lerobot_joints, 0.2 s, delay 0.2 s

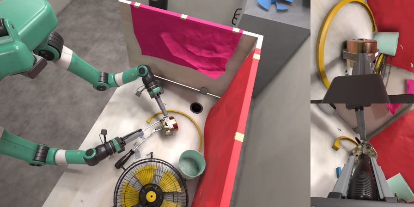R joints -21 7 89 -109 35 -117, 429 108 824, 58 81 -10, 59 -34 73, 32. L joints 28 24 90 -128 82 -143, 507 253 828, 70 -51 -50, 44 -24 87, 0. Torso joints 153. Base. Camera 641 -186 1714, -20 46 -86, 92 39 0
{"right_j1.pos": -21.1, "right_j2.pos": 7.3, "right_j3.pos": 89.5, "right_j4.pos": -109.5, "right_j5.pos": 35.4, "right_j6.pos": -117.2, "right_grip.pos": 40, "left_j1.pos": 27.9, "left_j2.pos": 23.8, "left_j3.pos": 89.9, "left_j4.pos": -127.8, "left_j5.pos": 81.6, "left_j6.pos": -142.5, "left_grip.pos": 0, "t1.pos": 153.1, "forward.pos": 0.0, "left.pos": 0.0, "turn_left.pos": 0.0}

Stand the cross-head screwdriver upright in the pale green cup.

{"right_j1.pos": -21.1, "right_j2.pos": 7.3, "right_j3.pos": 89.5, "right_j4.pos": -109.5, "right_j5.pos": 35.4, "right_j6.pos": -117.1, "right_grip.pos": 28, "left_j1.pos": 27.9, "left_j2.pos": 23.9, "left_j3.pos": 89.8, "left_j4.pos": -127.8, "left_j5.pos": 81.6, "left_j6.pos": -142.6, "left_grip.pos": 0, "t1.pos": 153.1, "forward.pos": 0.0, "left.pos": 0.0, "turn_left.pos": 0.0}
